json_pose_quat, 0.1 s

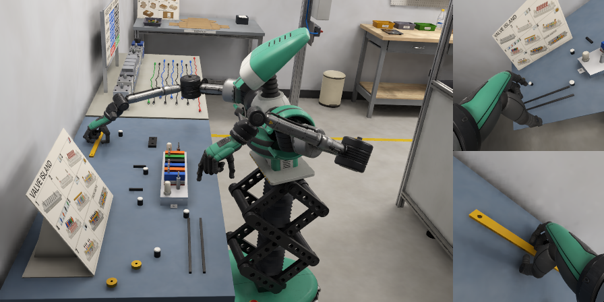R 715 -324 -4, 0 2 -100, 98 -19 0, 17, tips 17 24 107, 17 69 107, 7 44 74, -10 40 66, -21 39 59. L 380 424 222, 0 0 -100, -100 -1 0, 59, tips 15 3 125, 15 -97 125, 6 -44 74, -10 -40 66, -21 -39 59. Base. Camera 713 1592 897, -27 -86 -44, -96 26 7
{"right": {"position": [0.715, -0.324, -0.004], "rotation": [0.007, -0.772, -0.636, -0.008], "gripper": 0.017, "thumb": [0.017, 0.024, 0.107], "index": [0.017, 0.069, 0.107], "middle": [0.007, 0.044, 0.074], "ring": [-0.010, 0.040, 0.066], "little": [-0.021, 0.039, 0.059]}, "left": {"position": [0.380, 0.424, 0.222], "rotation": [0.000, -0.709, 0.705, 0.000], "gripper": 0.059, "thumb": [0.015, 0.003, 0.125], "index": [0.015, -0.097, 0.125], "middle": [0.006, -0.044, 0.074], "ring": [-0.010, -0.040, 0.066], "little": [-0.021, -0.039, 0.059]}, "base": [0.000, 0.000, 0.000]}

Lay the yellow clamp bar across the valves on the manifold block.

{"right": {"position": [0.715, -0.324, -0.005], "gripper": 0.013, "thumb": [0.017, 0.028, 0.107], "index": [0.017, 0.065, 0.108], "middle": [0.006, 0.044, 0.074], "ring": [-0.010, 0.040, 0.065], "little": [-0.021, 0.039, 0.060]}, "left": {"index": [0.015, -0.098, 0.126], "ring": [-0.010, -0.040, 0.065]}}
